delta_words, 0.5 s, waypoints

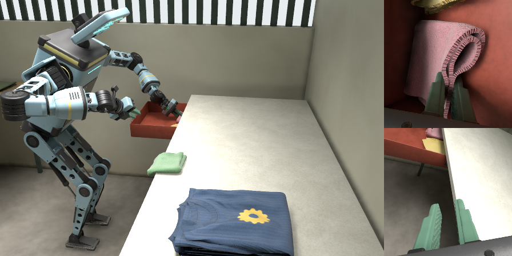R -253 561 1387, 47 54 70, 81 -58 -9, 20. L -64 832 2015, 78 62 -12, -59 78 20, 9. Base. Camera 1540, 0 41 91, 100 0 0

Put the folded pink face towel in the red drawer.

R right 0 L right 3 tipaway 0 close 9 B500500500
